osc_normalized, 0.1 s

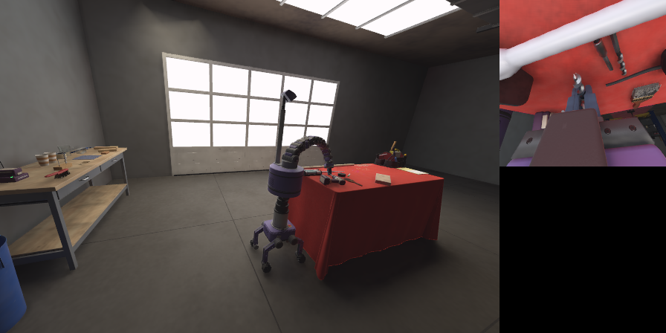R 632 49 35, -12 -49 -86, 97 -25 0, 11. Base. Camera -894 -1394 624, 32 90 -28, 94 -32 5

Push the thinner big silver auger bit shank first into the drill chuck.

[0.000, -0.024, 0.000, 0.003, 0.007, -0.016, 1.00, 0.000, 0.000, 0.000]
